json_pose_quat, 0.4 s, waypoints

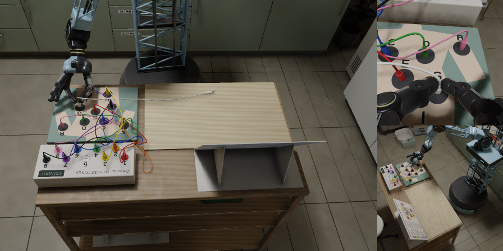R 678 -463 872, 72 -14 -68, -16 -99 4, 1, tips 0 -14 175, 30 100 175, 0 10 178, -30 96 176. Base. Camera 1691 -246 1970, -58 16 -80, 19 98 6
{"arm": {"position": [0.678, -0.463, 0.872], "rotation": [0.049, 0.915, -0.064, 0.396], "gripper": 0.001, "thumb": [0.000, -0.014, 0.175], "index": [0.030, 0.100, 0.175], "middle": [0.000, 0.010, 0.178], "ring": [-0.030, 0.096, 0.176]}, "base": [0.000, 0.000, 0.000]}

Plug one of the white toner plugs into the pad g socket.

{"arm": {"position": [0.678, -0.463, 0.864], "rotation": [0.049, 0.915, -0.064, 0.395], "gripper": 0.000, "thumb": [0.000, -0.007, 0.172], "index": [0.030, 0.099, 0.175], "middle": [0.000, -0.002, 0.173]}, "base": [0.000, 0.000, 0.001]}
